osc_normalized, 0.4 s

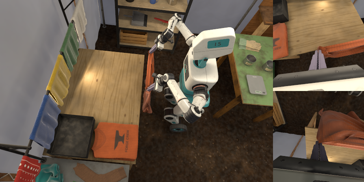R 429 -213 1012, 43 0 -90, 1 100 0, 3. L 431 171 1011, 43 -8 -90, -10 -99 4, 3. Base. Camera 550 861 2304, -1 -46 -89, -100 -8 6

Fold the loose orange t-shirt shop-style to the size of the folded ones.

[0.118, 0.133, -0.190, 0.002, -0.036, -0.005, 0.96, 0.123, 0.134, -0.189, 0.000, -0.028, 0.010, 1.00, 0.000, 0.000, 0.000]
